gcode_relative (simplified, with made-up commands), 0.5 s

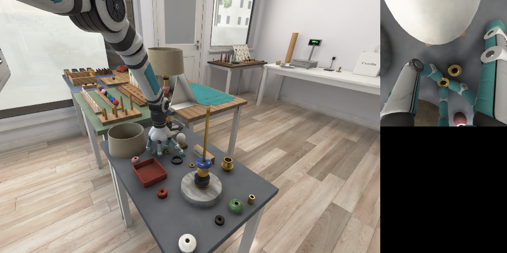R 554 355 -2, 0 0 -100, -93 -37 0, 18, tips 0 -17 131, 109 -35 133, 10 14 131, -10 14 131, -110 -35 132. Base. Camera 241 -292 528, 53 71 -48, 81 -58 4

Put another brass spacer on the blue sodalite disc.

G91 G1 X0.2 Y0.3 Z16.1 A0.0 B0.0 C0.0 S3.4
M100 (little) 1.0 0.3 0.6
